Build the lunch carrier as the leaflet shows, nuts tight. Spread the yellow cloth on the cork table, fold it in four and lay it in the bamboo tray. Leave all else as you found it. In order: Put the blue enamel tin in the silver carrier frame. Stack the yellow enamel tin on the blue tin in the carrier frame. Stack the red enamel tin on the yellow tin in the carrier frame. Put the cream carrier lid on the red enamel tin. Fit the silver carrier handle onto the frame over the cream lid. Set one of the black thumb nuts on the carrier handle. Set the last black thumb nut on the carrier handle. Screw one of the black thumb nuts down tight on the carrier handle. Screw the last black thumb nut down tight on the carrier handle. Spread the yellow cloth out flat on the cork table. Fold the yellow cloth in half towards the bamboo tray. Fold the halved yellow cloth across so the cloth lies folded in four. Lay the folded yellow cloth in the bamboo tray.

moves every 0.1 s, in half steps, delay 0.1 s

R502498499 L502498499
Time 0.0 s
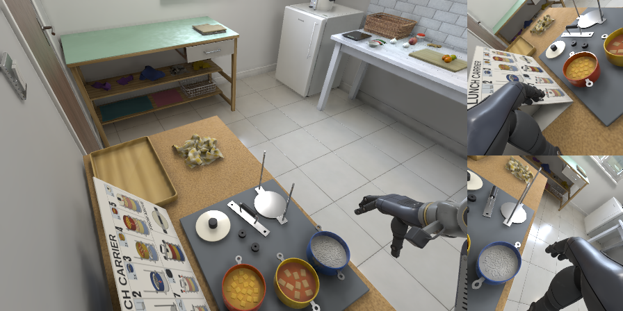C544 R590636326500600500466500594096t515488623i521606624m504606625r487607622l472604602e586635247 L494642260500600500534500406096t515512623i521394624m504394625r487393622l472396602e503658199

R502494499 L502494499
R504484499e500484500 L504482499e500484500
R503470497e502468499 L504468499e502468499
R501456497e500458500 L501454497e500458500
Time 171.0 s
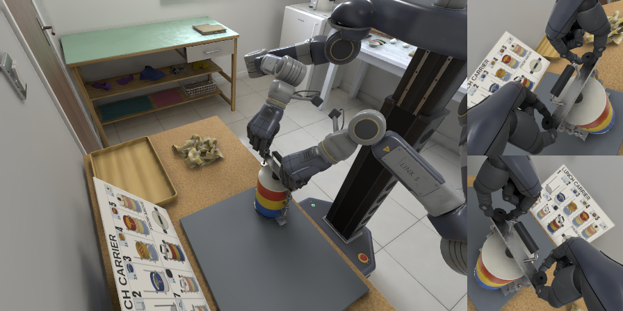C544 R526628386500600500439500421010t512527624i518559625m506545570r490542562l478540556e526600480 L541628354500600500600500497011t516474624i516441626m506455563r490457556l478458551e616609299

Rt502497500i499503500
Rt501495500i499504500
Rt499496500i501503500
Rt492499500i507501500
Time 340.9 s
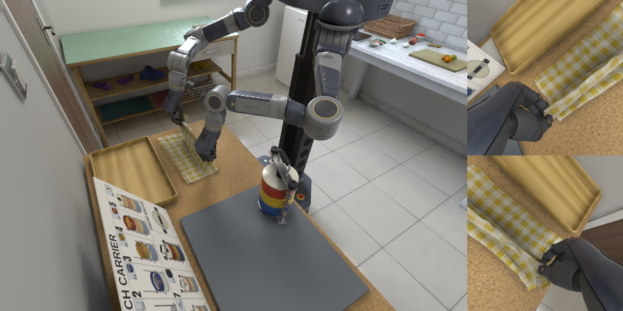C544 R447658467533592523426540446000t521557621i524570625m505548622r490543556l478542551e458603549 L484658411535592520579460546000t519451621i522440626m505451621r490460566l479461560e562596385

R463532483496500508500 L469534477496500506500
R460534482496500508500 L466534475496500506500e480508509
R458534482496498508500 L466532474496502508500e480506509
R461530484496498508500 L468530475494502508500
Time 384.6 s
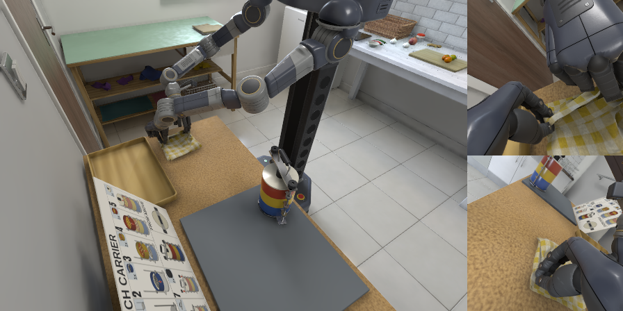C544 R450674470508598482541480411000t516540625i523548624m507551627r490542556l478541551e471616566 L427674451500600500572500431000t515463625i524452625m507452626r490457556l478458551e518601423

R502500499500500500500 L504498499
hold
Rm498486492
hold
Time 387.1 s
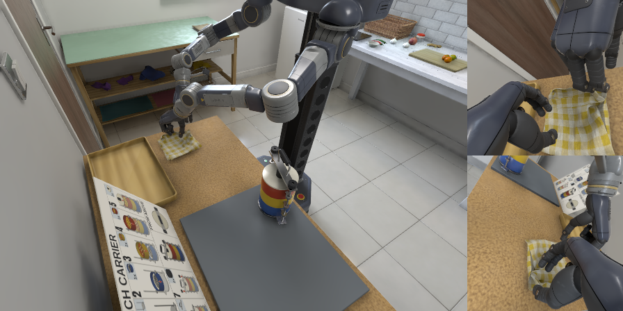C544 R453660474502600491509491401029t515525624i523569625m507569626r490541566l479539560e471608578 L444659444500600499591500458029t515475624i524431626m507431625r490459566l479461559e535591396

R526492502506534498500 L582484462502466499500
R528492501506534500500 L581486460499466498500
R528494501506534500500 L581486460499466498500e572502469
R528494501506534500500 L582484462500466500500e574504475
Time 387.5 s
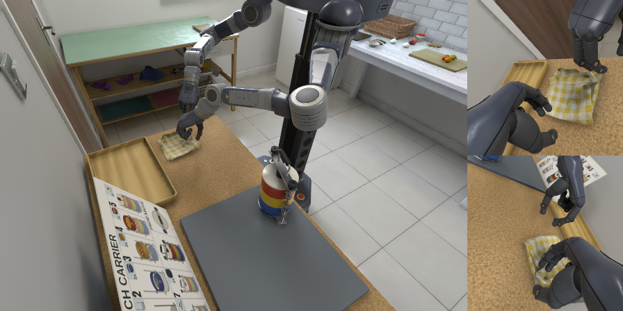C544 R460659475500600496481496402029t515525624i523569625m507569626r490541566l479539560e473609580 L464655434500600500599500486029t515475624i524431626m507431625r490459566l479461559e551589386

R525492500506534500500 L582484462500466500500e578508480
R522492501504530501500 L571488466501470497500e567508486
R513496500503516501500 L540494482501484497500
L511498496
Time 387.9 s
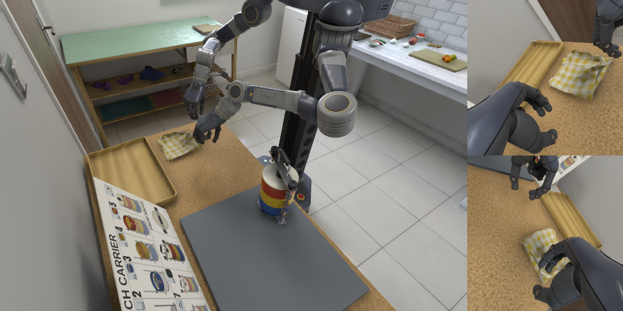C544 R465657475500600499459499409029t515525624i523569625m507569626r490541566l479539560e476615578 L480652427499600500600501509029t515475624i524431626m507431625r490459566l479461559e568591381

hold
hold
R503498501500500500500
R503498501
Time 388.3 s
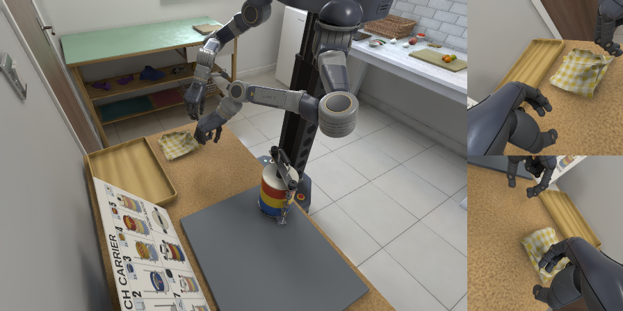C544 R464657475500600500459500409029t515525624i523569625m507569626r490541566l479539560e476616577 L480652427500600500600500509029t515475624i524431626m507431625r490459566l479461559e569591381

L504500499
hold
hold
L485506507500516500500t500502500i500499500m500498500
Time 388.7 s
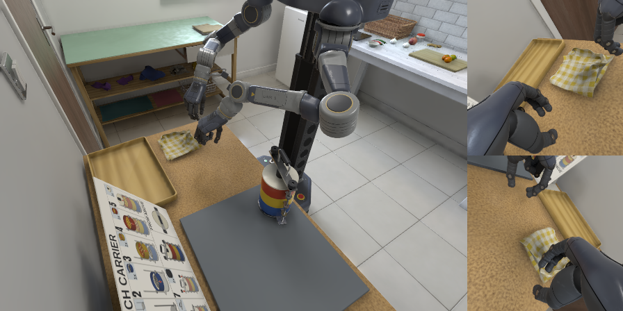C544 R464657475500600500458500409029t515525624i523569625m507569626r490541566l479539560e476616577 L480652426500600500600500509029t515475624i524431626m507431625r490459566l479461559e569591381

L471512514500532500500t500505500i500496500m500495500
L463516517500536500500
L463516517500538500500
L465514516500538500500e454474507
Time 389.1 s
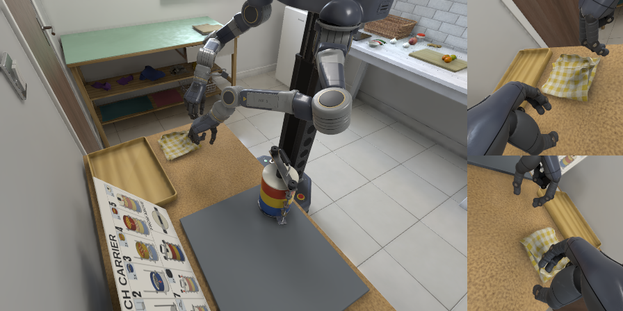C544 R464657475500600500458500409029t515525624i523569625m507569626r490541566l479539560e476616577 L474655429501600500599499487037t515479624i524427626m507427625r490459566l479461559e564588381

L465514516500538500500e454478509
L465514514501538502500e460492512
L465514516501538502500
L465514516500536500500
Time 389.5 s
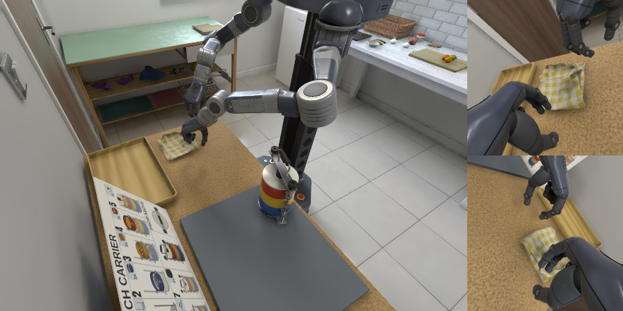C544 R464657475500600500459500409029t515525624i523569625m507569626r490541566l479539560e476616577 L467658432501600500593499463038t515480624i524427626m507426625r490459566l479461559e555584383

L465514516500538500500
L467516515500538500500
L469520515498538501500
L471526514499534503500
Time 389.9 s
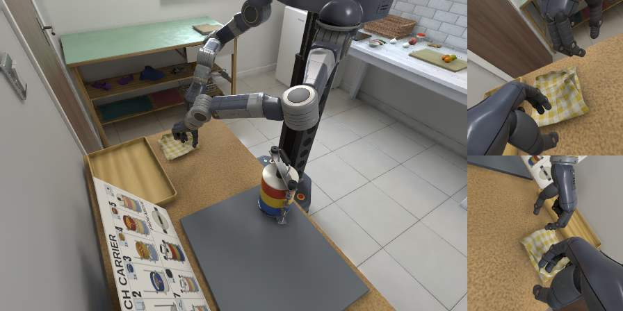C544 R464657475500600500458500409029t515525624i523569625m507569626r490541566l479539560e476616577 L459662435501600500579499439038t515480624i524427626m507426625r490459566l479461559e547591388

L476534510501528502500
L485546507500516500500e473528532
L493550504e484528527
R503500501 L501542502e493522517
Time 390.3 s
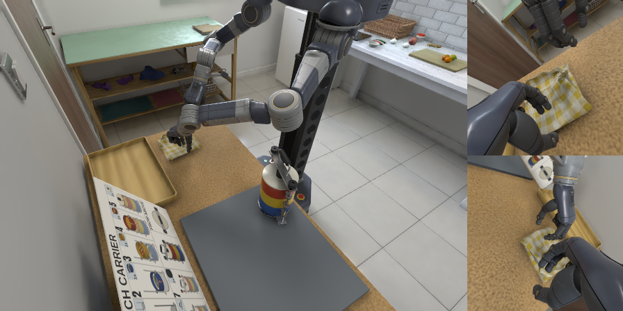C544 R464657475500600500459500409029t515525624i523569625m507569626r490541566l479539560e476616577 L453670437501600500565499424038t515480624i524427626m507426625r490459566l479461559e539598396

L503528501
L502514499
hold
Li499498500
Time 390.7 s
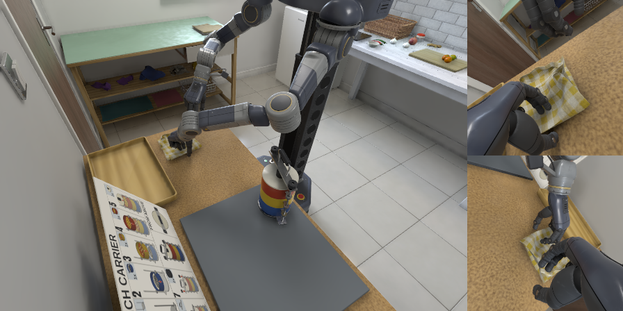C544 R465657475500600500459500409029t515525624i523569625m507569626r490541566l479539560e477616577 L453676438501600500565499424038t515480624i524428625m507427625r490459566l479461559e539601398

Lm499500501
Lt500495500i499504500m499503501
L500504500498500501500m500504500
L498504501501500502500t500495500i500504500m500505500
L498504501t500496500i500504500m500505500
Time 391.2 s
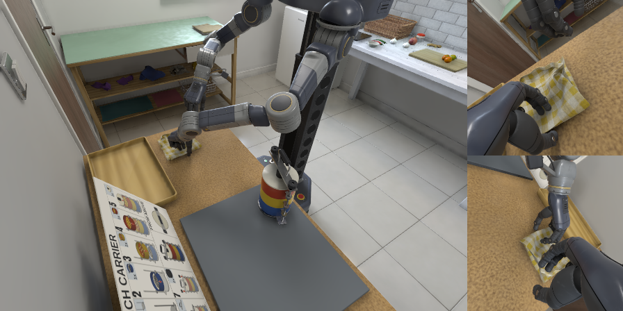C544 R464657475500600500459500409029t515525624i523569625m507569626r490541566l479539560e477616577 L453676438500600500565500424035t515478624i523429625m506428625r490459566l479461559e539602398

L500504500t500496500i500504500m500504500
L499504503t500496500i500504500m500504500
L499504503498500501500t500496500i500504500m500504500
L499504503t500496500i500504500m500504500
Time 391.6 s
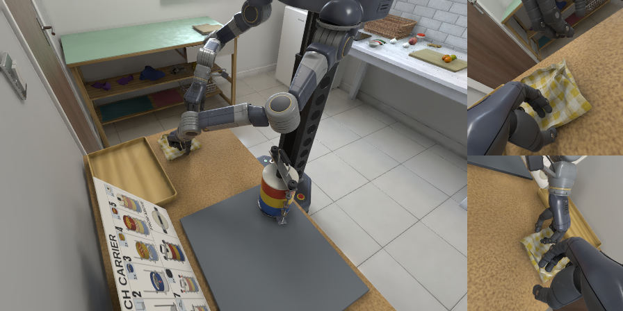C544 R464657475500600500458500409029t515525624i523569625m507569626r490541566l479539560e477616577 L452676439500600501565501424023t515472624i524434625m506434625r490459566l479461559e538602399

L499504503t500496500i500504500m500504500
L499504503t500495500m500504501
L499504503t500493499i500504500m500504500
L497504505500500500500t500492499i500504500m500505500
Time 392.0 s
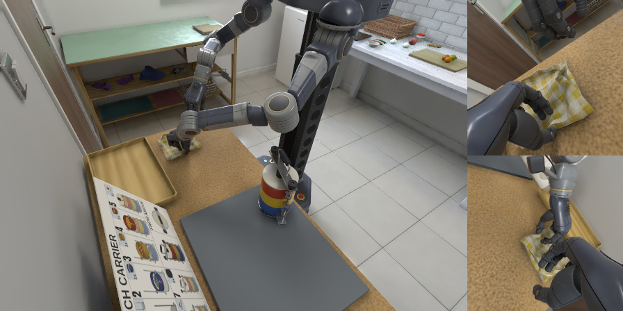C544 R464657475500600500459500409029t515525624i523569625m507569626r490541566l479539560e477616577 L451676439499600501565501424019t515472625i524438625m506438625r490459566l479461559e537602400

L497504505t500492499i500504500m500505500
L499504504t500493499i500504500m500504500
L497504505t500492499i500504500m500505500
Lt500491499i500504500m500505500
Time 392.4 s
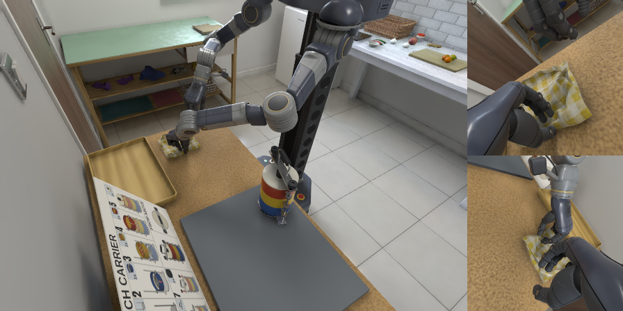C544 R464657475500600500459500409029t515525624i523569625m507569626r490541566l479539560e477616577 L450676440499600501565501424010t515469625i524443625m506444625r490459566l479461559e537602400

Li500505500m500505500
Lt500496499i499505500m500505500
Li499505500m500505500
Li499506499
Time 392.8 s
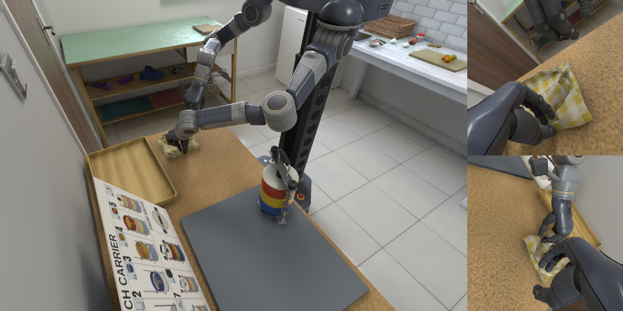C544 R464657475500600500459500409029t515525624i523569625m507569626r490541566l479539560e477616577 L450676441499600501565501424005t515468626i524447626m507449625r490459566l479461559e536602401

Lt501489498i499503499m500502499
Lt502480495i498505498m499505497r500500498l500499499
Lt503472491i498508497m499508495r500500497l501500497
Lt503471489i498507496m498509494l501499497
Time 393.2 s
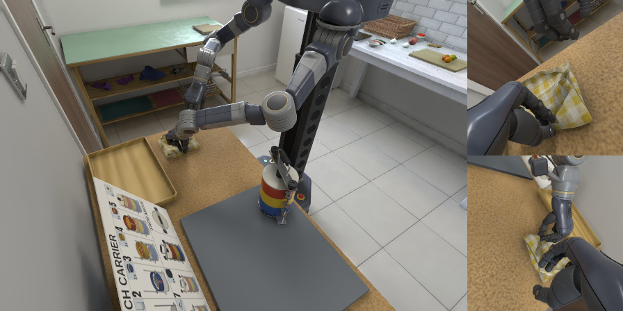C544 R464657475500600500459500409029t515525624i523569625m507569626r490541566l479539560e477616577 L450676441499600501565501424000t515467626i523453624m507452625r490459566l479461559e536602401

Lt503475490i499505497m498509495r500500497
Lt503476490i498506497r500500497l501500498
Lt503477491l500500498
Lr500500497l500500498
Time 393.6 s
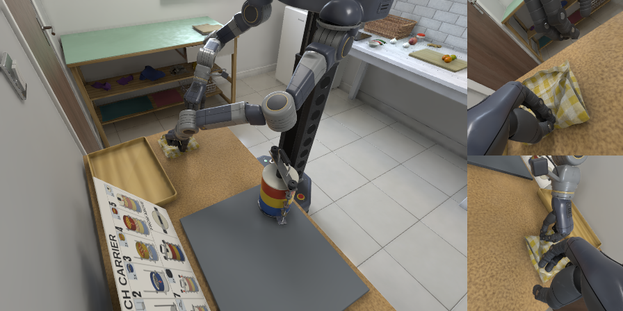C544 R464657475500600500459500409029t515525624i523569625m507569626r490541566l479539560e477616577 L449676440499600501565501424000t515460624i523455624m508453624r490459562l479460556e536602401

Ll500500498
L503504503499500498500r500499497l500499498
L502500506494500496500l500499498
L500496506492500494500r500499498
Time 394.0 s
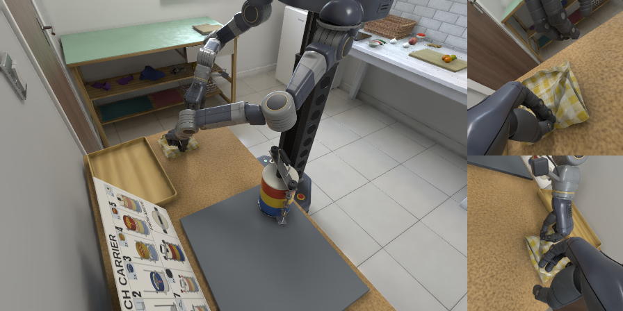C544 R464657475500600500459500409029t515525624i523569625m507569626r490541566l479539560e477616577 L449676440500600501565501424000t515460624i523454624m508453625r490459559l479460553e536602401

L500492506494500496500r499499498l500499499
L501492504497500497500l500499499
Lr499499499
Lm497510495r500499499
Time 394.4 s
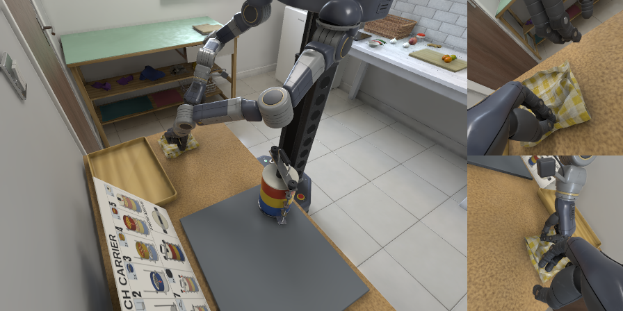C544 R464657475500600500458500409029t515525624i523569625m507569626r490541566l479539560e477616577 L449675441503600496565495424000t515458624i524453624m507453624r490458556l478459551e533599401

L502498499
hold
Lt498503499i500496501m500495500
L503498501t498510501
Lt496517502i500496501
Lt496517502i500496501m500495501
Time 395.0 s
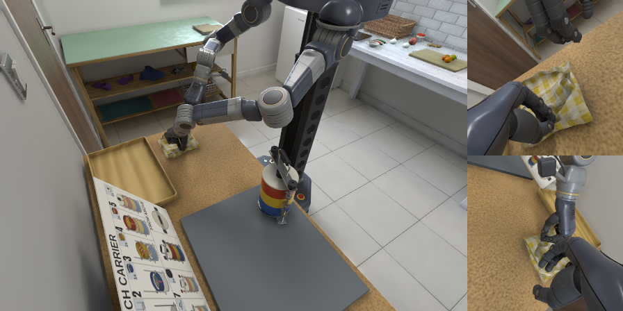C544 R464657475500600500459500409029t515525624i523569625m507569626r490541566l479539560e477616577 L449675441503600496565495424000t515461624i524451625m507451624r490457556l478458551e533599401

Lt496517501i499496501m499496501
Lt497518500i499496501
Lt497518499i499496500
Lt497518498i499498500m499500500
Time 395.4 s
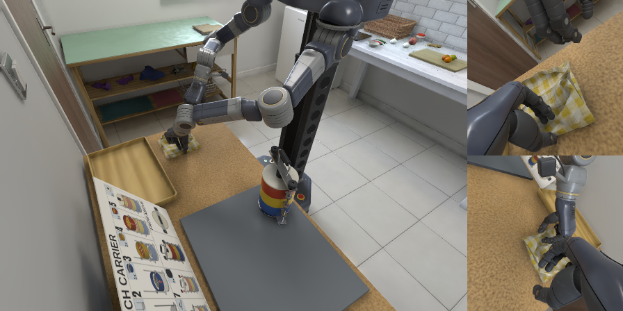C544 R464657475500600500459500409029t515525624i523569625m507569626r490541566l479539560e477616577 L449675441503600496565495424022t511483626i523446626m507446625r490457556l478458551e533599401

Lt498514498i498499500m499500500
Li499502499
Li499502499m499500500
Lm499500500
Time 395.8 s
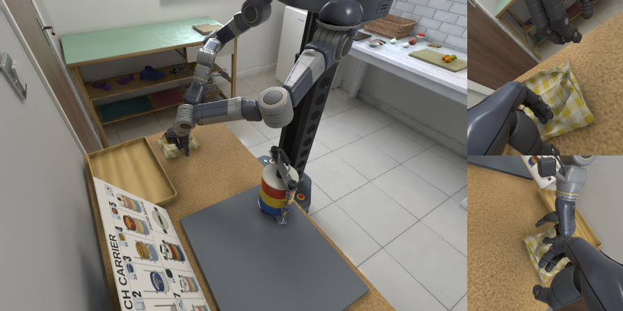C544 R464657475500600500459500409029t515525624i523569625m507569626r490541566l479539560e477616577 L449675441503600496565495424041t508501624i521444626m506446626r490457556l478458551e533599401

Lm499500500
L503496501
L501490502503500501500
L499484503503500503500
L496486508506500506500
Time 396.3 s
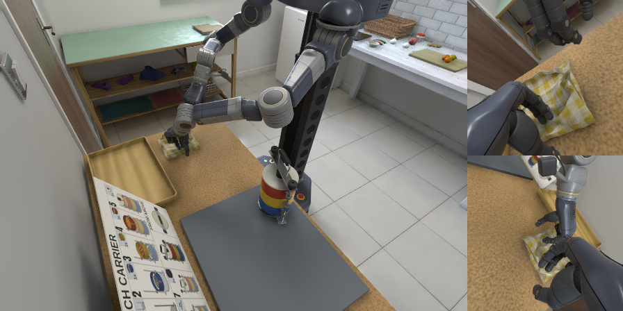C544 R464657475500600500459500409029t515525624i523569625m507569626r490541566l479539560e477616577 L449674441503600497565495424042t508503624i521446625m504446626r490457556l478458551e533599401

L495492510509500508500
L495500510509500508500e503512503
L496506506506500506500
L499512503
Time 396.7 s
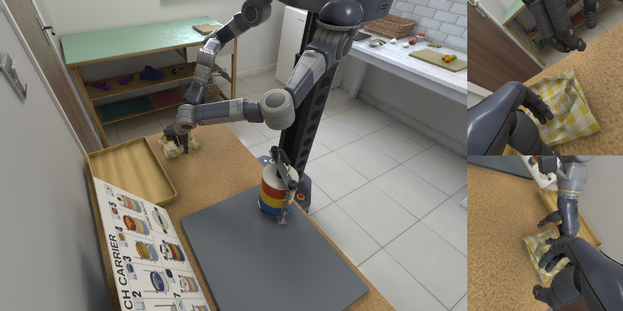C544 R464658475500600500458500409029t515525624i523569625m507569626r490541566l479539560e477616577 L448673444498600502565503424042t508503624i521446625m504446626r490457556l478458551e535601401

L501516502
L503516501
L503514501
hold
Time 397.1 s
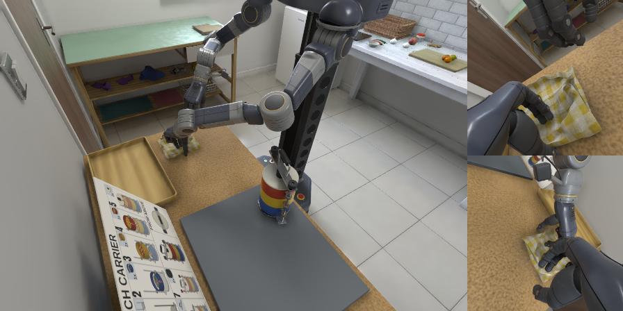C544 R464657475500600500459500409029t515525624i523569625m507569626r490541566l479539560e477616577 L447676444497600504565505424042t508503624i521446625m504446626r490457556l478458551e535603402

hold
hold
Lt502491500
Lt503480501
Lt503479501
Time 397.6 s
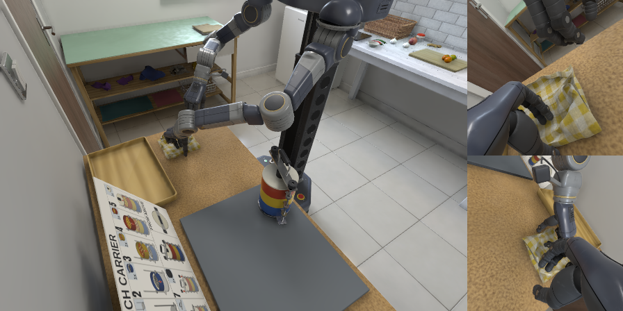C544 R464657475500600500459500409029t515525624i523569625m507569626r490541566l479539560e477616577 L447676444497600504565505424038t508500624i521447625m504446625r490457556l478458551e535604403

Lt504480500
Lt505479499
Lt505479498
Lt506479497
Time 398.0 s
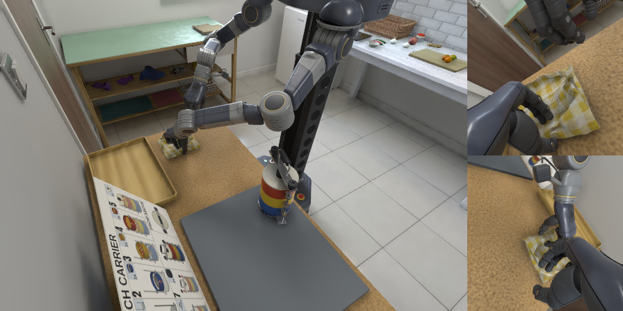C544 R464657475500600500459500409029t515525624i523569625m507569626r490541566l479539560e477616577 L447676443497600503565504424024t511485625i521446625m504446625r490457556l478458551e535603402

Lt506479496
Lt504485497
Lt499497501
Lt497504502
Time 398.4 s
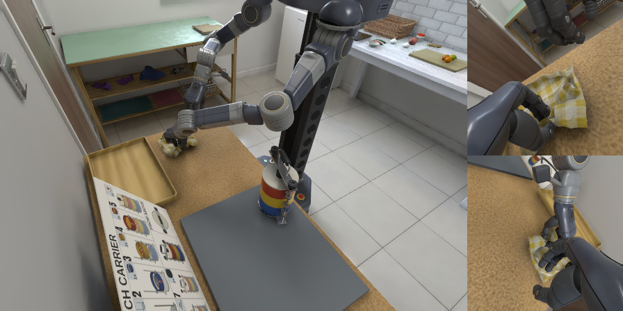C544 R464657475500600500458500409029t515525624i523569625m507569626r490541566l479539560e477616577 L447676444497600503565505424003t516464622i521447625m504447625r490457556l478458551e535604402

Lt497505502
Lt498504501
hold
Lt499504500
Lt501495500i503503500m502503500r500502510l501503509
hold
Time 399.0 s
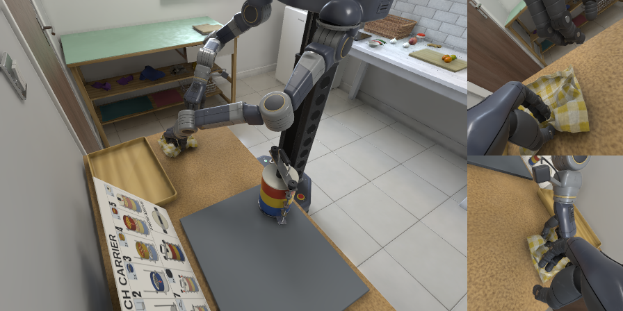C544 R464657475500600500459500409029t515525624i523569625m507569626r490541566l479539560e477616577 L447676444497600504565505424007t514469624i521447625m504447625r490457556l478458551e535604403

Li502503500m501503500
Lt501493500i501504500m500504500
L503504503499500498500t501492499m500505500
Lt501492499i500504499
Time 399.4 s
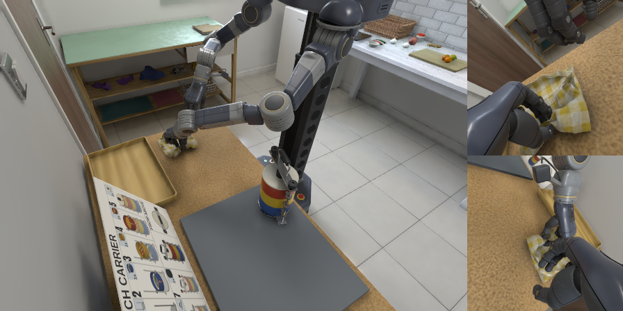C544 R464657475500600500459500409029t515525624i523569625m507569626r490541566l479539560e477616577 L447676444497600503565505424004t514468625i524449625m506449625r490459566l479461560e535604402

Li499502499m500502499
L504504501t502483495i497506498m499505497r500500499l500499498
L504500501497500499500t503475492i496509497m499509495r500500497l501500497
L503496503t503472490i496511496m498511494
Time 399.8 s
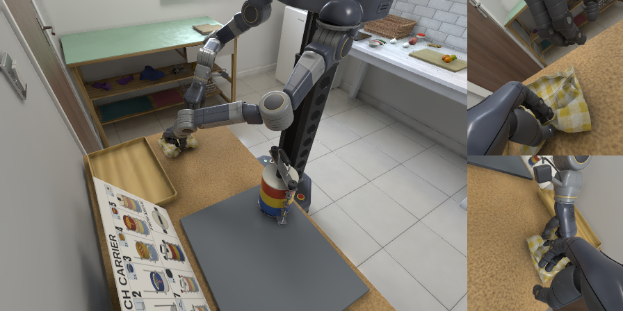C544 R464657475500600500459500409029t515525624i523569625m507569626r490541566l479539560e477616577 L447676444497600503565504424002t514468626i524450625m507451626r490459566l479461560e534603403

L503490503497500497500i497512495r500500497l501500497
L503482501497500497500i497512495r500500497
L501474502497500497500l500500497
L499470504t503472490m498513494r500500497l500500498
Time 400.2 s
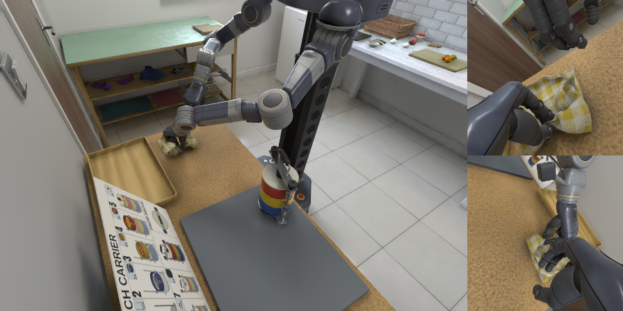C544 R464658475500600500459500409029t515525624i523569625m507569626r490541566l479539560e477616577 L447675444499600501565501424000t514467626i525452625m507450626r490459562l479461556e533601402

L498468507m498513493l500499498e491478497
L496468508r500499497l500499498e491478497
L496470508t503471489i496510495
L499482504r500499498l500499498
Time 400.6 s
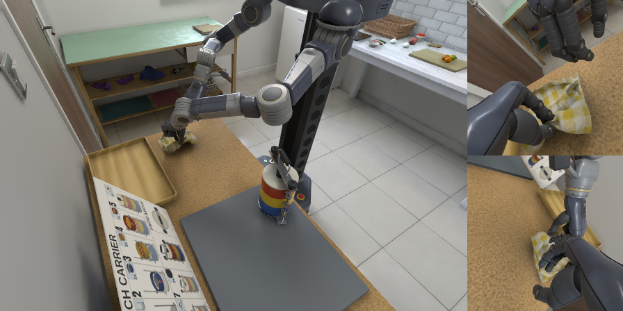C544 R464657475500600500459500409029t515525624i523569625m507569626r490541566l479539560e477616577 L446668445500600500565500424000t514467626i524453625m508451626r490459559l479460553e532596401

Lr500499498
L502498499l500499499
Lr499499499l500499499
Lr499499499
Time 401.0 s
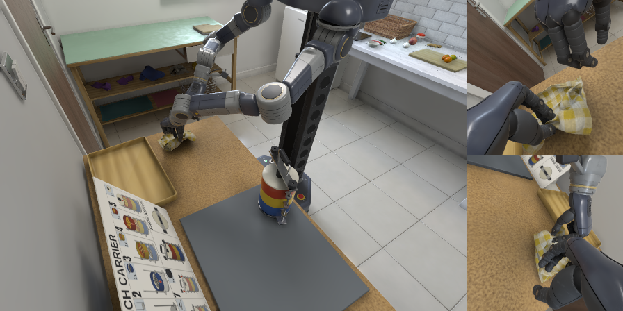C544 R464657475500600500459500409029t515525624i523569625m507569626r490541566l479539560e477616577 L445665446500600500565500424000t515467626i525452625m508451626r490458556l478459551e532595401

hold
R503498501 L503492501
R500494506500502500500 L498474507500498500500
R499492509 L495456510500496500500
R498492511500502500500 L493444511500494500500
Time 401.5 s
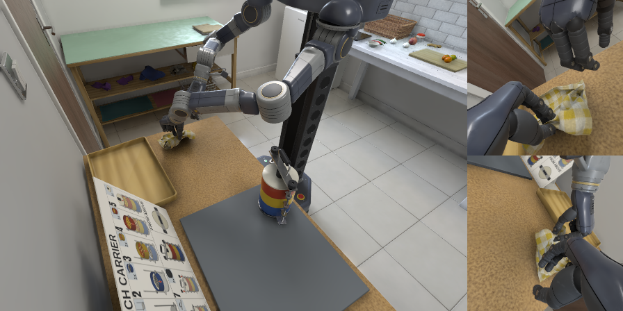C544 R464657476500600500458500409029t515525624i523569625m507569626r490541566l479539560e477616578 L445662447500600500566500425000t515467626i525452625m508451626r490457556l478458551e531594400

R498492511500502500500 L492440509500492500500e490462495
R498492511500504500500 L492436507500488500500e491454492
R497492509 L492438503500482500500
R497492509500502500500 L495444497501474502500
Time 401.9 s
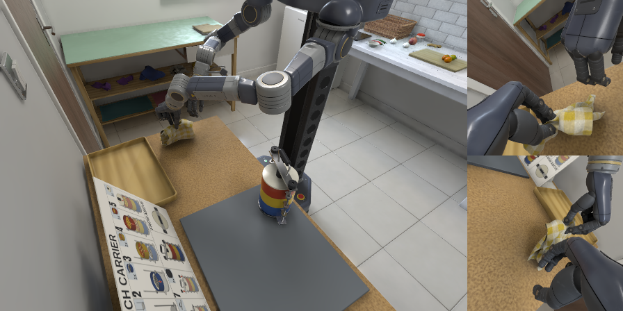C544 R463655478500600500456500410029t515525624i523569625m507569626r490541566l479539560e478615580 L443649449500600500571500430000t515467626i525452625m508451626r490457556l478458551e530586399

R497490509500502500500 L497452492501466502500
R498490511500504500500e498488507 L499456490500462500500
R496490512 L497458486500462500500
R496490512500502500500e501494504 L498462482500464500500e501446497
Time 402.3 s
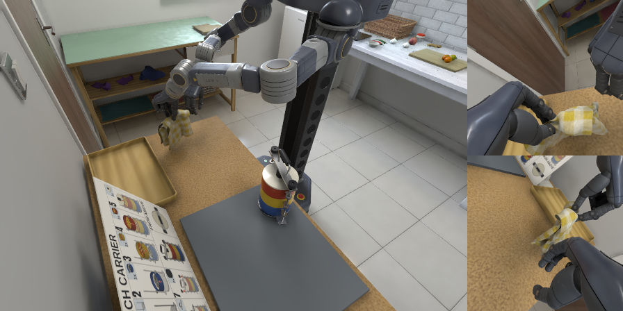C544 R462654480500600500454500411029t515525624i523569625m507569626r490541566l479539560e478613582 L442640447500600500585500447000t515467626i525452625m508451626r490457556l478458551e531576396

R496490512500504500500e502496506 L497466480500464500500
R496490512 L496470476499464504500
R496488512501504502500 L495476472499464509500
R495488510 L495480468498466513500
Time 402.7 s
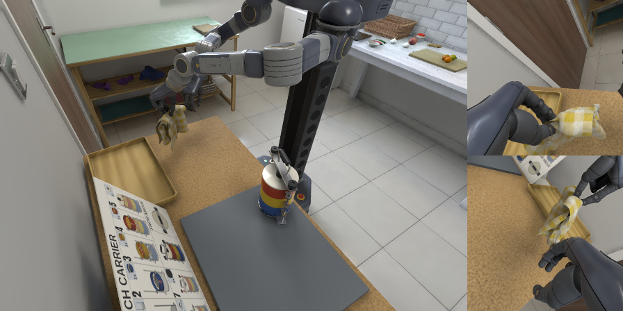C544 R460651483500600500452500412029t515525624i523569625m507569626r490541566l479539560e478612584 L440632442498600500597502475000t514467626i525452625m508451626r490457556l478458551e532565395

R494490508500502500500 L496484463498468518500
R492490509500504500500 L494488462498470520500
R493490511 L493492460498470520500e507494496
R495490510500502500500 L492494458496468520500
